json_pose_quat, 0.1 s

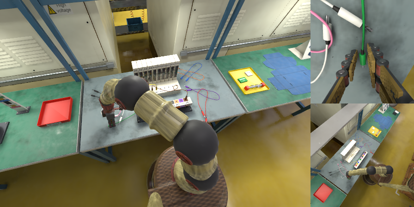R 475 409 23, -12 18 -98, -98 -19 9, 22. Base. Camera 42 179 924, 50 -12 -86, -23 -97 0
{"arm": {"position": [0.475, 0.409, 0.023], "rotation": [0.030, -0.765, 0.635, 0.104], "gripper": 0.022}, "base": [0.000, 0.000, 0.000]}

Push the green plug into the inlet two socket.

{"arm": {"position": [0.474, 0.409, 0.018], "rotation": [0.030, -0.764, 0.635, 0.106], "gripper": 0.012}}
